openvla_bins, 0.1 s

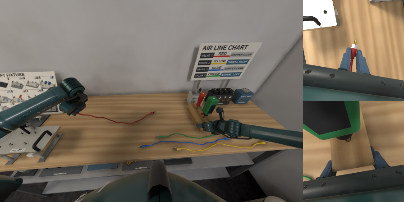R 331 148 642, -11 14 98, 99 -11 12, 70. L -408 59 543, -47 54 70, 31 -64 71, 14. Base. Camera 561, 0 -76 -65

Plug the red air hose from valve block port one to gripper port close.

118 127 129 128 128 128 139 128 128 128 128 128 128 0 128 128 128
